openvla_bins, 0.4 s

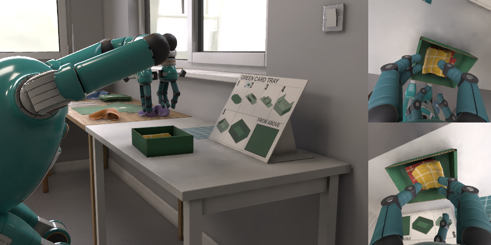R -134 -53 1581, 9 99 13, -16 -12 98, 31, tips 0 -25 146, 12 24 147, -12 24 147. L -57 -71 1655, 2 99 12, 59 8 -80, 31, tips 0 25 146, 12 -24 147, -12 -23 147. Base. Camera 365, -1 -99 -17

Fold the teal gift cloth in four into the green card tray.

130 122 115 136 137 133 65 128 128 128 128 128 128 128 128 128 133 123 134 133 113 129 64 128 128 128 128 128 128 128 128 128 128 128 128
